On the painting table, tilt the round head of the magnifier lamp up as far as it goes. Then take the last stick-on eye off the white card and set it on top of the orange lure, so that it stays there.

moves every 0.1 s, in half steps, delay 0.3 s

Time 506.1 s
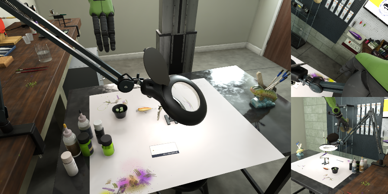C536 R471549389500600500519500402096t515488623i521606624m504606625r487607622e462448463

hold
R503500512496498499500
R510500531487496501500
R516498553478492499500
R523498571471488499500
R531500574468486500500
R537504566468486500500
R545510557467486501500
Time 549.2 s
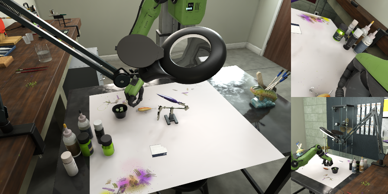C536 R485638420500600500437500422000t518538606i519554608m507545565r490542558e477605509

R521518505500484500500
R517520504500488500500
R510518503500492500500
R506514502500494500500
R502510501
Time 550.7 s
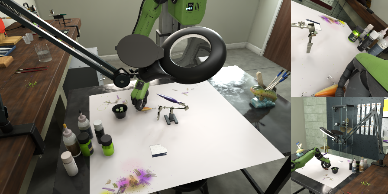C536 R491644422500600501451500413000t518537606i519554607m507545565r490542558e480608513

Rm500499507r500499506
R500496500r500499505
R500482500500504500500m500500502r500499503
R498464503498510499500m500500502r500500502
R488452513494516501500m500500502
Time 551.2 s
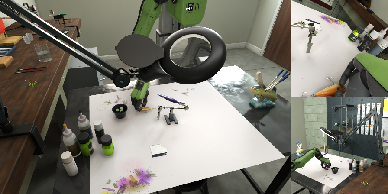C536 R491644422500600501451500413004t517533606i518561607m507543570r490541563e480608513

R473448527490520500500r500500501
R463452535487524501500m499501502
R460456538486524500500
R468466531487522501500m500500501
R477478523491516499500
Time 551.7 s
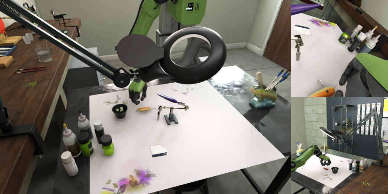C536 R487633426500600495440496420004t517533606i518561608m507543573r490540566e471603515

R487490511496510499500
hold
hold
hold
hold
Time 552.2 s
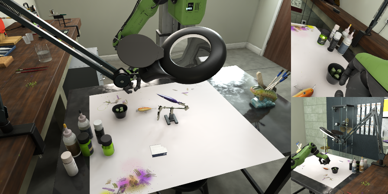C536 R481627431499599486429490431004t517533606i518561608m506543574r490540566e462596519

hold
hold
R499500502
hold
hold
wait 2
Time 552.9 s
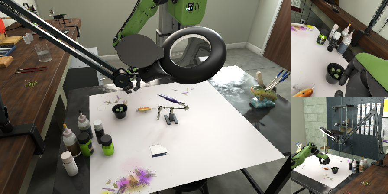C536 R481627432499599486429490431004t517533606i518561608m507543574r490540566e461596519

hold
hold
hold
hold
hold
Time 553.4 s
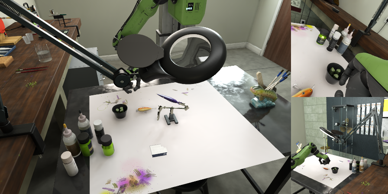C536 R481627432499599486429490431004t517533606i518561608m507543574r490540566e461596519

hold
hold
hold
hold
hold
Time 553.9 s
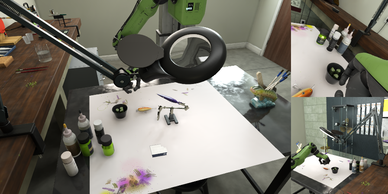C536 R481627432499599486429490431004t517533606i518561608m507543574r490540566e461596519

done
